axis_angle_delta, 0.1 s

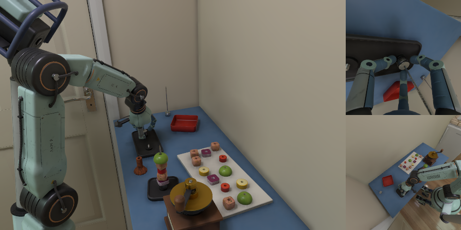R 376 225 34, 24 38 -89, 48 75 45, 36, tips 0 -27 147, 22 13 146, -22 13 147. Base. Camera -15 -738 605, 43 79 -44, 86 -51 -5

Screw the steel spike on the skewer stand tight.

position: 0.1 0.1 0.0; rotation: 0.00 0.00 1.00 22.5; gripper: 3.7; thumb: 0.0 -0.2 0.0; index: 0.0 0.0 0.0; middle: 0.0 -0.1 0.0
